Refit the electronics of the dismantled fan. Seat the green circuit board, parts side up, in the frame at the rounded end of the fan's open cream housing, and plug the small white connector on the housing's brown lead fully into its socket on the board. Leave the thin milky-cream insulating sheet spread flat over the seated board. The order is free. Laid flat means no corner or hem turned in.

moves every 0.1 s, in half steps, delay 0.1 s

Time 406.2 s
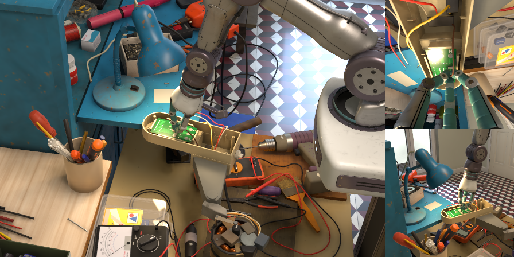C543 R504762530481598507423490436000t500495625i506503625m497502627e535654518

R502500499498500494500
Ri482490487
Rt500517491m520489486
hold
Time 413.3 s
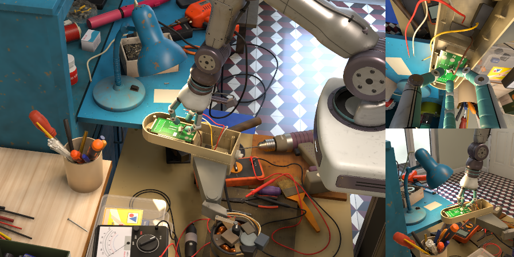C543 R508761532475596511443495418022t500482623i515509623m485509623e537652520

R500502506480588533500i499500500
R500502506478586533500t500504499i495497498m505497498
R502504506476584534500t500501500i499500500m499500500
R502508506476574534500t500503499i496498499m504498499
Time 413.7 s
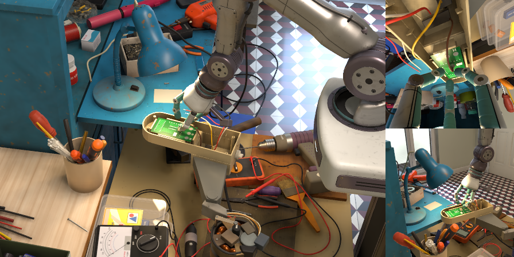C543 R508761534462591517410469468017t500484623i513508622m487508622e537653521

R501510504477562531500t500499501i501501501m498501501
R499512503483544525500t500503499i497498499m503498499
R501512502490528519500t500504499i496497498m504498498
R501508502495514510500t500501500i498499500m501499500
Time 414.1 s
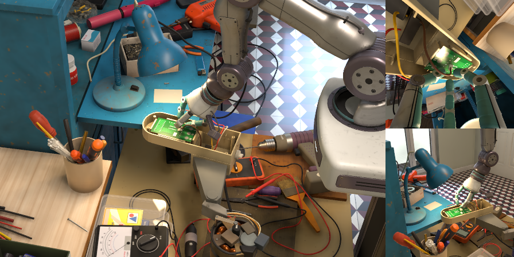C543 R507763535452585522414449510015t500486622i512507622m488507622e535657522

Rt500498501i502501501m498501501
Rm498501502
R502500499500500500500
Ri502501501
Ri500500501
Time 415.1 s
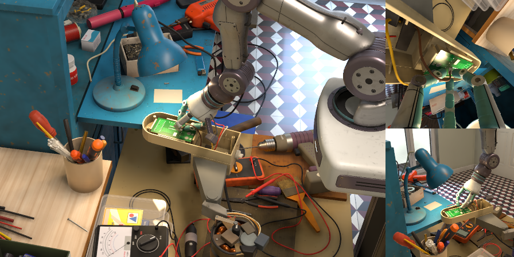C543 R507765534450584522417447514011t500487623i510506622m490506622e534660522

Rt500504501
Rt500499500i502501500m504498500
Rm505497500
Rm505497500
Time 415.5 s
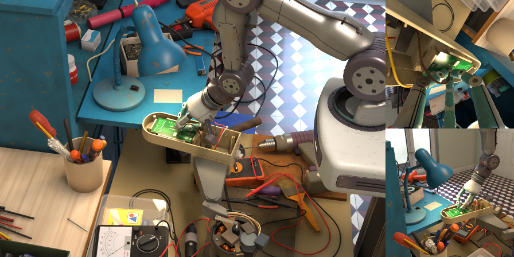C543 R507765534450584522417447514006t500490624i509505624m493504623e534660522

Rm505497500
Rm506496502
Rt500504498i496498498m504498497
Rt500508497i491495496m508495493
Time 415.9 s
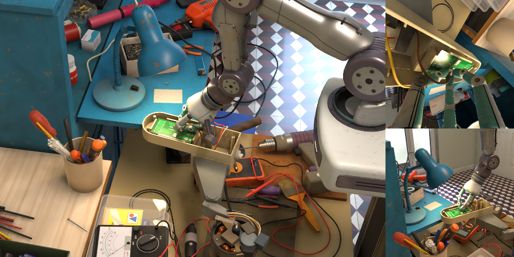C543 R507765534450584522417447514005t500488623i511506623m497502625e534660522

hold
Rt500504498i496497498m503498496
Rt500504498m503498497
R502498499t500502499i498499499m500500499
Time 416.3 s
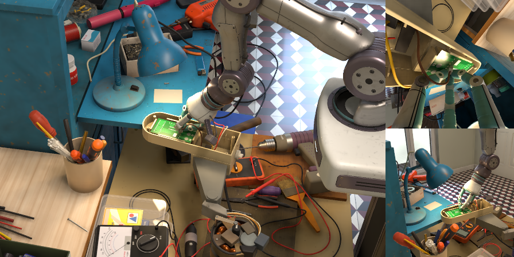C543 R507765534450584522416447514000t500490623i508505622m499500622e534661522

R502496499t500498500i501501500m493504500
Rt500496501i504502501m489506501
Rt500496500m490506501
hold
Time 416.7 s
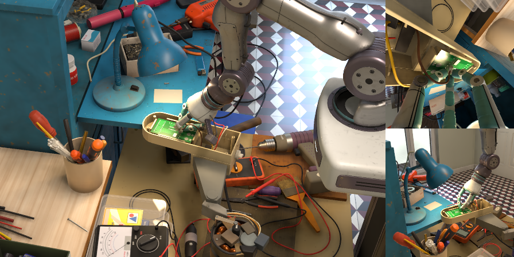C543 R507765534450584522417447514006t500488623i510506623m494503622e534660522

Rt500499500
hold
hold
R499498498
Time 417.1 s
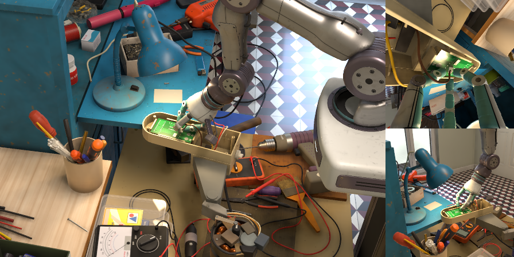C543 R507765534450584522416447514015t500485623i512507623m488507623e534660522

R499498496498500501500
R499498496
R501500496
hold
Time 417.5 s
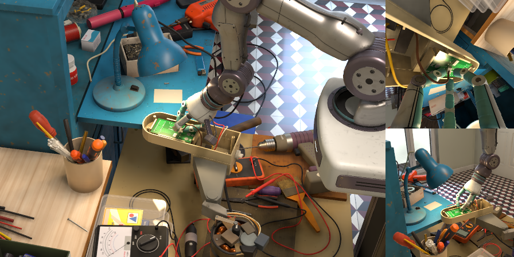C543 R506765533450584522417447515015t500486623i512507623m488507623e534660522

hold
hold
hold
R500500500t500502499i497499499m502499499
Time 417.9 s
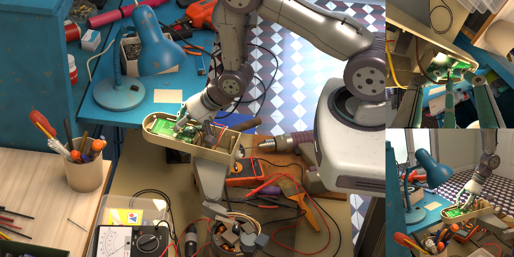C543 R506765533450584521417447515015t500486623i512507623m488507623e534660521

Rt500506498i493496497m506496497
Rt500501499i498499499m501499499
Rt500503499i496497498m504498498
Rt500504498i495497497m504497498
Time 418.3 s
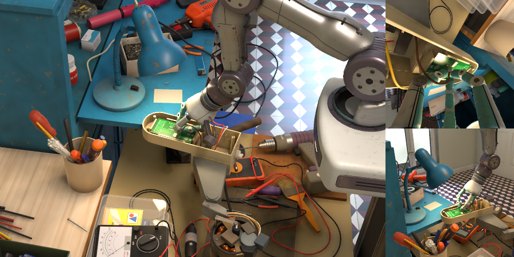C543 R506765533450584521417447515008t500488622i509505622m491505621e533660521

hold
hold
R500496500494506494500t500503499
R498494501487512488500
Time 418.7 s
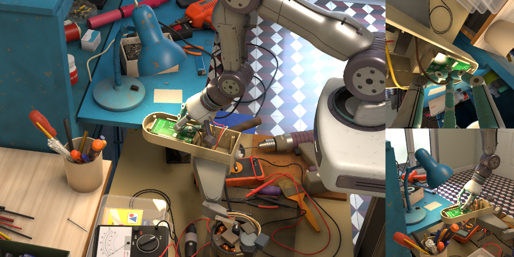C543 R506765533451584521416447515003t500489622i508504621m495503620e533660521

R494494500484516484500
R491496499481518481500
R489496498481520481500
R490498497483520481500
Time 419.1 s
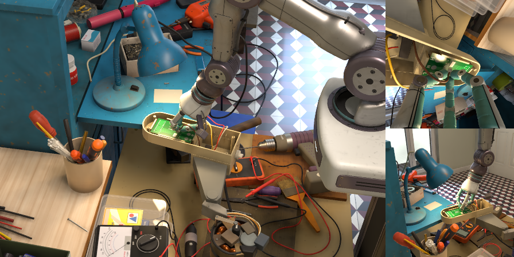C543 R505764532463592515414460531003t500489622i508504621m495503620e535656520

R492500496483520481500
R492500496484522480500
R494500496484522478500
R496500495486520479500
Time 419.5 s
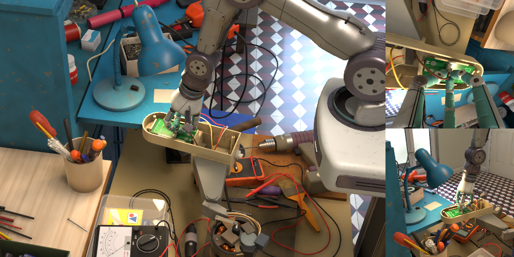C543 R503765531479597509415477548003t500489622i508504621m495503620e535656519

R499500496492514488500
hold
R501498502
hold
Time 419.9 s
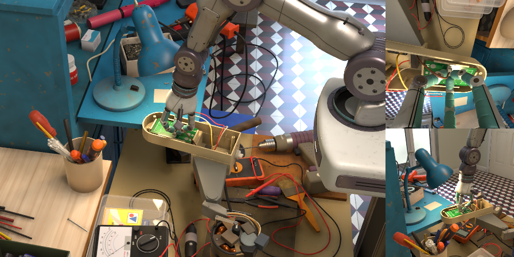C543 R503765531487599505418486556003t500489622i508504621m495503620e534657519

Rt500504498i495497497m502499499
R503500501t500505498i494497497
R504500499
R504502499
hold
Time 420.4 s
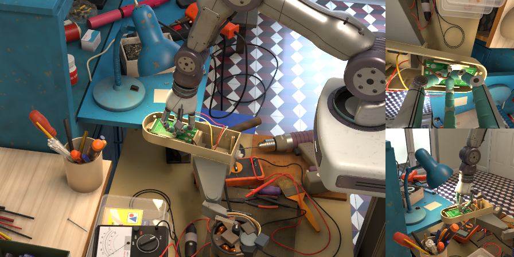C543 R503765530487599505418486556002t500490622i508504621m496502619e534657519

R503502501
R503502501
R501504504
R501504504
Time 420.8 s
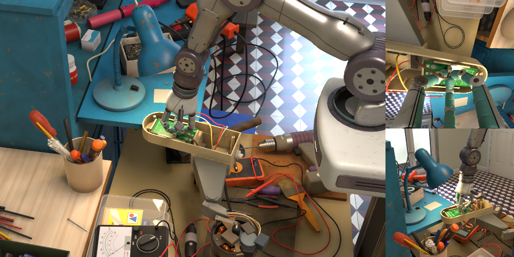C543 R503765530487599505418486556002t500490622i508504621m496502619e534657519

R501504504
R499504504
hold
R499504504
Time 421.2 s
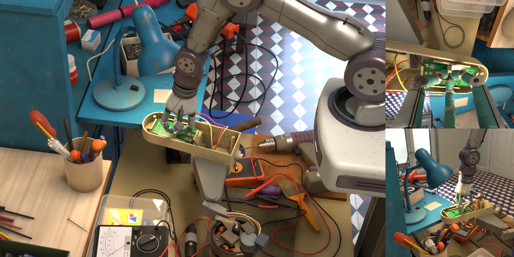C543 R503766531487599505418486556002t500490622i508504621m496502619e533658519

R499504504500500500500
hold
hold
R500504500t500506498i492495496m503498499
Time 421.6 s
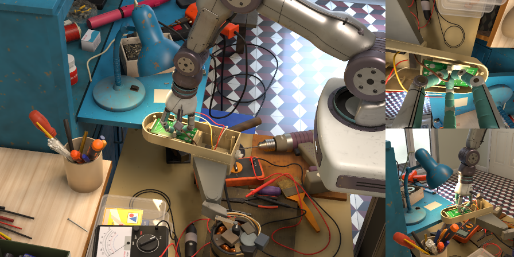C543 R503766531487599505418486556002t500490622i508504621m496502619e533658519

R500506500t500510495i487492492m508495495
R500508500t500511494i486492491m509495494
Ri486492491
R500508500
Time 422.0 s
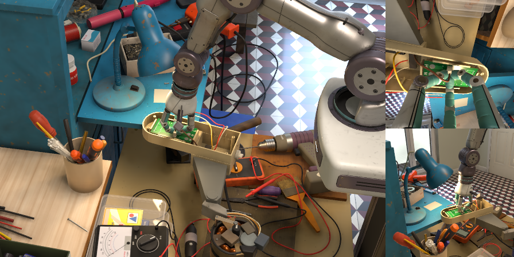C543 R503766531487599505418486556000t500491621i507504621m498501618e533659519

hold
hold
R500508500
R500510500
R500512500
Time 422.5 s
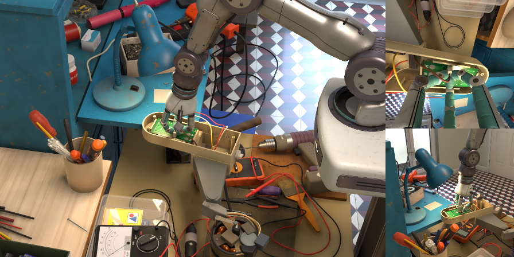C543 R503766531487599505418486556000t500491621i507504621m498501618e533659519

hold
R500514500
hold
hold
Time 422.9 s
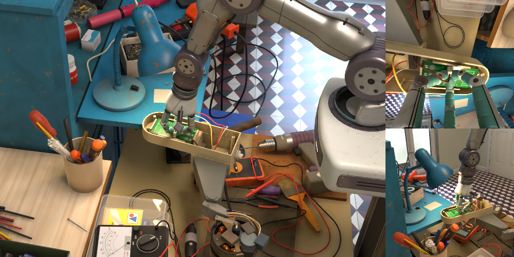C543 R503767531486599505418486556000t500491621i507504621m498501618e533659519

hold
hold
R501506502
R501502502t500510495
R501500502499496498500t500507497i490494495m504498498
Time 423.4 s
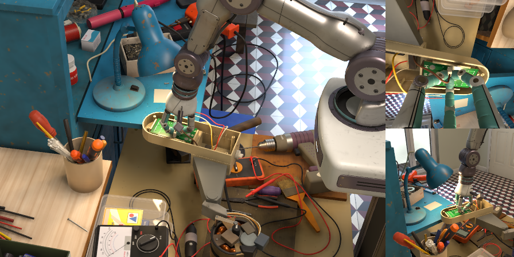C543 R503766531487599505418486556000t500491621i507504621m498501618e533659519

R501500502501492497500t500498500i500500499m495503502
R501500502502490499500t500493502i506504502m488507505
R503500501502488499500t500493502i507504502m488507505
R502498499502480499500t500493502i507504502m491505503
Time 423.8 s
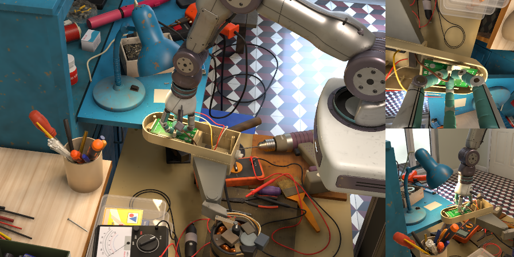C543 R503766531487599505416486552006t500488622i509505622m494504620e533658519

R502496499504470499500t500497500i503502501m496502501
R503496497504464499500
R503496497504464499500t500501500
R501494497504464499500t500501500
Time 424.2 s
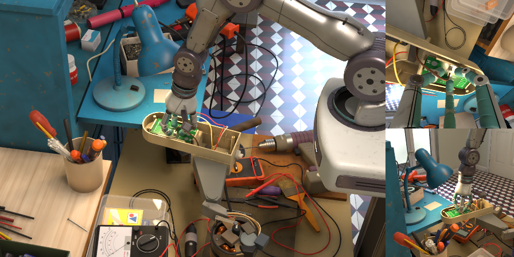C543 R503766531487599505407486534020t500482623i515508623m485508623e533658519

R501494497504464499500
R501494497504464499500
R502494499504464499500
R502494499504464499500
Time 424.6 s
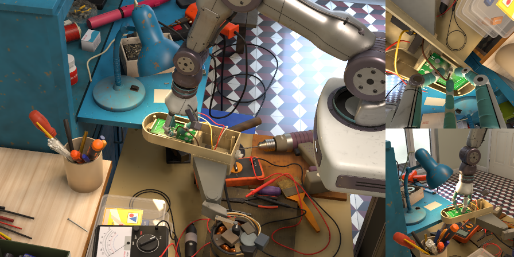C543 R503765530487599505401487509020t500483623i515508623m485508623e534657518

R502494499504464499500
R502494499504464499500
R504496499504464499500
R504496499504466499500
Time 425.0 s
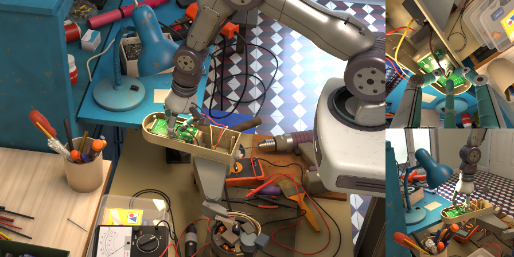C543 R503763530487599505402488482020t500483623i515508623m485508623e534656518

R502494499504468499500
R500496500502478499500
hold
hold
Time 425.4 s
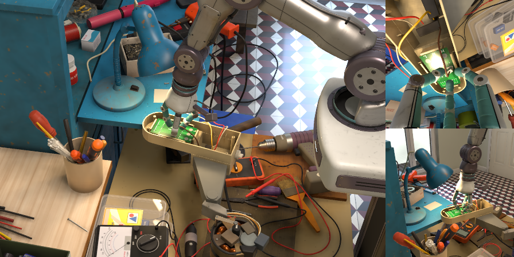C543 R503763529487599505408490461020t500483623i515508623m485508623e534655518

R503498501
Rt500505500i495497500m505497500
R502500499500496500500
R502500499500494500500t500505500i495497500m505497500
R502500499500494500500t500505500i494497500m505497500
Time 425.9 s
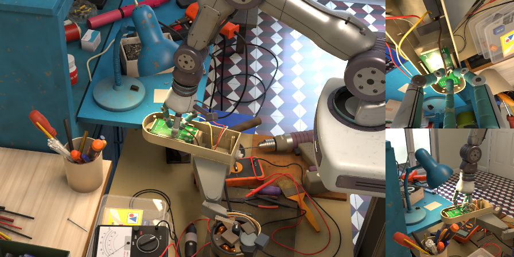C543 R503763529487599505409490460013t500487623i512507624m488507624e534655518

Rt500505500i495497500m505497500
R503502501t500505500i494497500m505497500
R503504501t500505500i494497499m506497499
R503506501t500506499i493496500m506497499
